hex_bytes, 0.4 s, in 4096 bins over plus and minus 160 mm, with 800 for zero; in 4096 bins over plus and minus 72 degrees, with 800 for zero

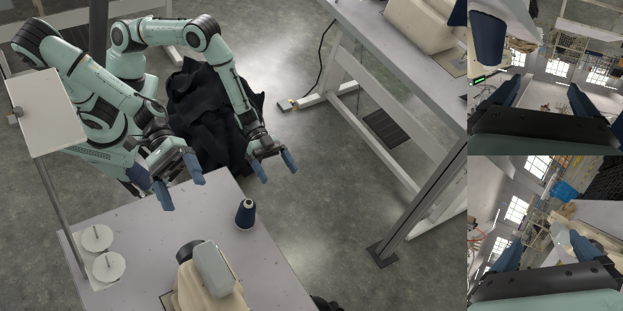R -35 842 546, 41 9 -91, -62 76 -20, 94. L 237 1099 798, 43 10 -90, 90 5 44, 94. Camera 1967, 7 79 61, 100 -9 0

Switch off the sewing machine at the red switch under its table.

81784483F8698067C10008567EB8798347B182B000
